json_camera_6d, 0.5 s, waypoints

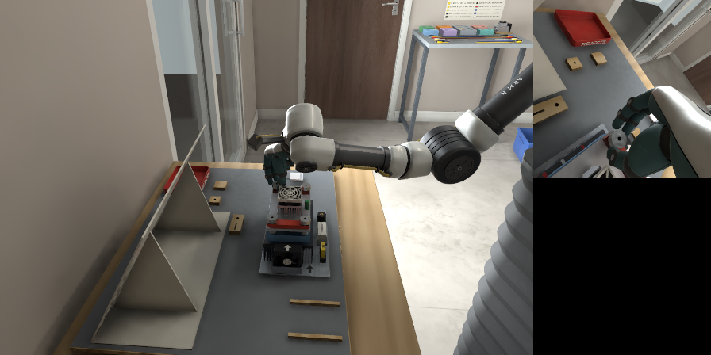R 26 14 964, 2 86 52, -39 -47 79, 22, tips 15 28 124, 24 66 125, 6 65 125, -10 40 62, -21 38 55. Base. Camera 1466, -2 -85 -52
{"arm": {"position": [0.026, 0.014, 0.964], "rotation": [-0.922, 0.216, -0.322, -0.387, -0.469, 0.794], "gripper": 0.022, "thumb": [0.015, 0.028, 0.124], "index": [0.024, 0.066, 0.125], "middle": [0.006, 0.065, 0.125], "ring": [-0.010, 0.040, 0.062], "little": [-0.021, 0.038, 0.055]}, "base": [0.000, 0.000, 0.000]}

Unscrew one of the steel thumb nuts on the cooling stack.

{"arm": {"position": [0.026, 0.015, 0.964], "rotation": [-0.914, 0.227, -0.336, -0.405, -0.463, 0.789], "gripper": 0.015, "thumb": [0.015, 0.032, 0.124], "index": [0.024, 0.062, 0.125], "middle": [0.006, 0.062, 0.125], "ring": [-0.010, 0.041, 0.066], "little": [-0.021, 0.039, 0.059]}, "base": [0.000, 0.000, 0.000]}
